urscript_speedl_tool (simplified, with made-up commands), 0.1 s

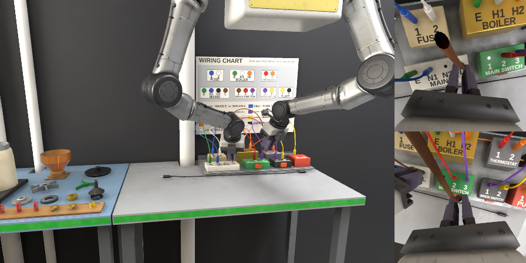R 293 248 1018, -23 88 41, 88 0 48, 11. L 151 302 1034, 10 88 46, 98 0 -20, 11. Base. Camera 368, 0 19 98, 100 0 0

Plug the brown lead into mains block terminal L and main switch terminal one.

right: speedl(in_tool([0.000, 0.000, 0.000, 0.00, 0.00, 0.00]), a=5)
right: rq_move(255)
left: speedl(in_tool([-0.022, 0.005, 0.022, 0.00, 0.00, 0.00]), a=5)
left: rq_move(255)
set_base([0.000, 0.000, 0.00])
